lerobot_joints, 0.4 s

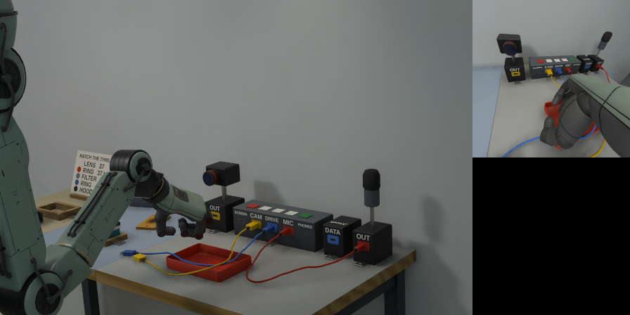R joints -26 1 126 -6 -85 49, 523 236 63, 7 44 -90, 96 -26 -5, 17, tips 22 31 129, 23 82 131, 8 52 89, -13 48 80. Torso joints 636. Base. Camera -159 -1366 649, 45 86 -23, 88 -47 -6
{"j1.pos": -26.4, "j2.pos": 0.5, "j3.pos": 126.1, "j4.pos": -6.4, "j5.pos": -85.4, "j6.pos": 49.4, "grip.pos": 15, "thumb_x.pos": 22.2, "thumb_y.pos": 30.8, "thumb_z.pos": 128.8, "index_x.pos": 22.7, "index_y.pos": 82.1, "index_z.pos": 130.8, "middle_x.pos": 8.3, "middle_y.pos": 52.4, "middle_z.pos": 89.4, "ring_x.pos": -13.4, "ring_y.pos": 48.4, "ring_z.pos": 79.6, "t1.pos": 635.7, "forward.pos": 0.0, "left.pos": 0.0, "turn_left.pos": 0.0}

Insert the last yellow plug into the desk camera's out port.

{"j1.pos": -27.1, "j2.pos": -5.0, "j3.pos": 129.5, "j4.pos": 3.6, "j5.pos": -80.7, "j6.pos": 36.3, "grip.pos": 15, "thumb_x.pos": 22.2, "thumb_y.pos": 31.2, "thumb_z.pos": 128.8, "index_x.pos": 22.6, "index_y.pos": 81.5, "index_z.pos": 130.7, "middle_x.pos": 8.2, "middle_y.pos": 52.4, "middle_z.pos": 89.5, "ring_x.pos": -13.4, "ring_y.pos": 48.2, "ring_z.pos": 79.3, "t1.pos": 635.6, "forward.pos": 0.2, "left.pos": 0.0, "turn_left.pos": 0.0}
